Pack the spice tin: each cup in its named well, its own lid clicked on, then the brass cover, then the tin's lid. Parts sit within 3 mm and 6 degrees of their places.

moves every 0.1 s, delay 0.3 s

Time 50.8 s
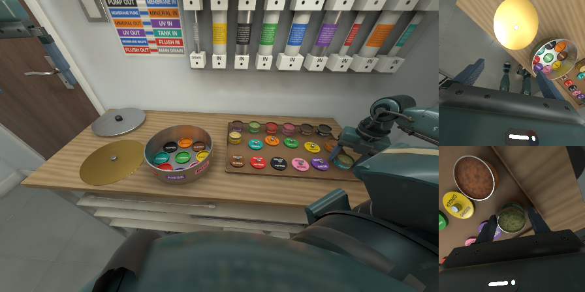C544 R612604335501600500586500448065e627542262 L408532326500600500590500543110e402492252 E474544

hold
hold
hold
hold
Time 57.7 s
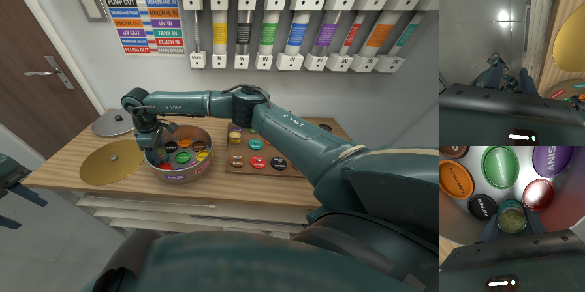C544 R445604344500600500505500400055e519546331 L402579282500600500533500595036e373515213 E474544

R503458501
R514459505500501500500
R528470509500503500509
R541484514500505500500
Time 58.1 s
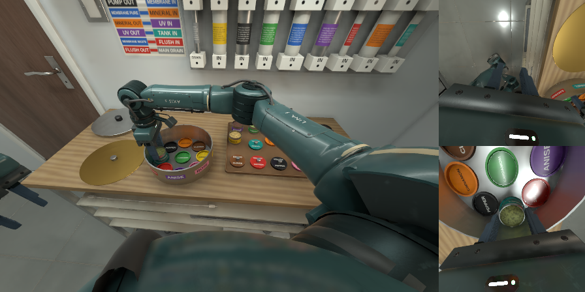C544 R445597344500600500505500400055e519542332 L402579282500600500533500595036e373515213 E474544

R548495517500506500500
R550500518499506500500
R550501517499506499500
R550501517500506499500
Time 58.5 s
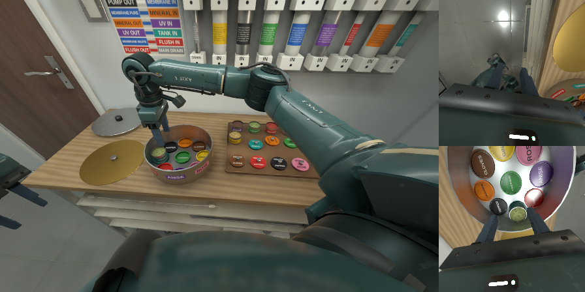C544 R456584347500600500501500400064e530536335 L402579282500600500533500595036e373515213 E474544

R550500518500506500500
R550500518500506500500
R550501517500506499500
R550502517500506499500
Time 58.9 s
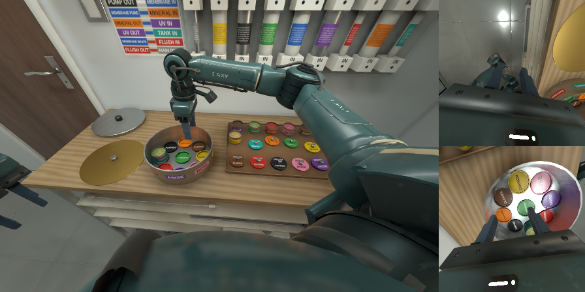C544 R478584355500600500492500400064e550537338 L402579282500600500533500595036e373515213 E474544

R550503518500506500500
R549506518500505500500
R549508517499506500500
R550509517499506500500
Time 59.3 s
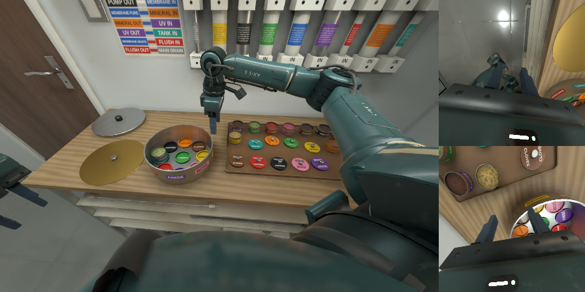C544 R500584363500600500482500402064e569538335 L402579282500600500533500595036e373515213 E474544

R549508517500506500500e528500487
R549508518500506499500e526498486
R549508518500506499500
R549508518500506500500
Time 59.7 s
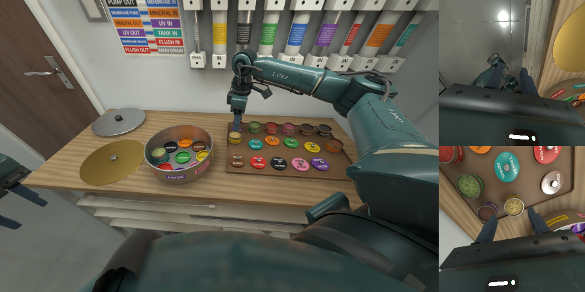C544 R521587370499600499474499403064e584540330 L402579282500600500533500595036e373515213 E474544

R549509517500506500500
R542508514501505500500
R533506512501504500500
R521503508
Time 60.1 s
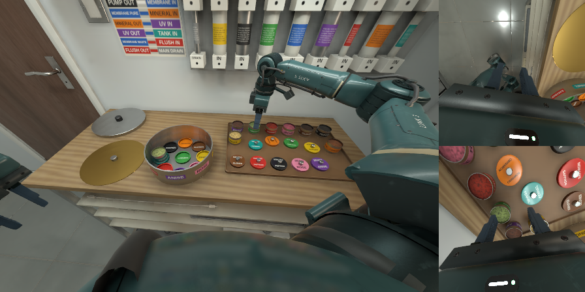C544 R543591378500600499465499406064e594540324 L402579282500600500533500595036e373515213 E474544

R511501504500501499500
R504500501500501499500
hold
hold
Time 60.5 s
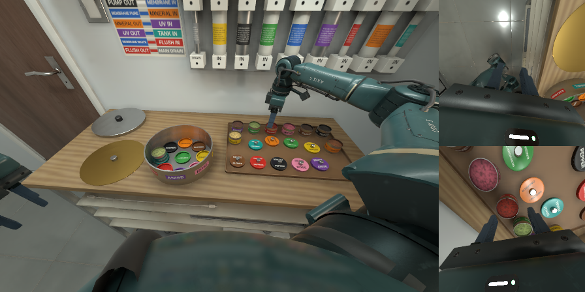C544 R557594383499600500460500408064e599541320 L402579282500600500533500595036e373515213 E474544

hold
R502507502
R503515503
R502522502
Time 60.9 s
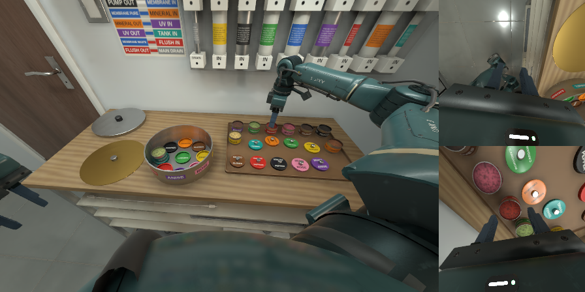C544 R559594383500600500459500409064e599541320 L402579282500600500533500595036e373515213 E474544

R500524500
R500518500
R500510500
hold
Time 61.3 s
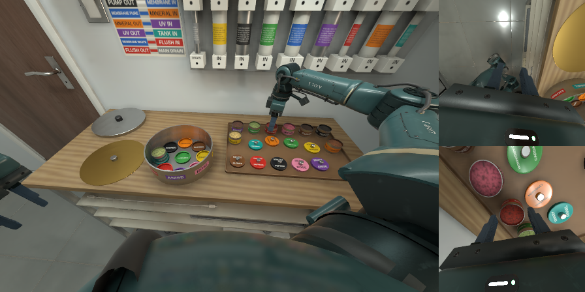C544 R559601384500600500459500409064e599542320 L402579282500600500533500595036e373515213 E474544

R500501500
R500500500500500500477
hold
hold
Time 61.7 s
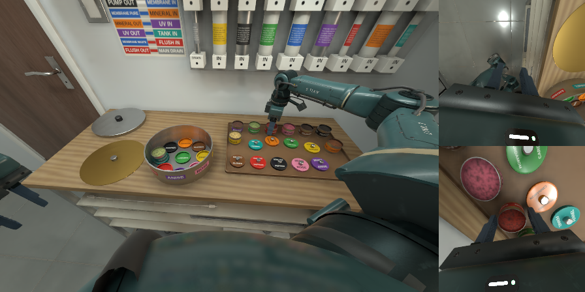C544 R559605384500600500459500409064e599544320 L402579282500600500533500595036e373515213 E474544

hold
hold
hold
R500491500
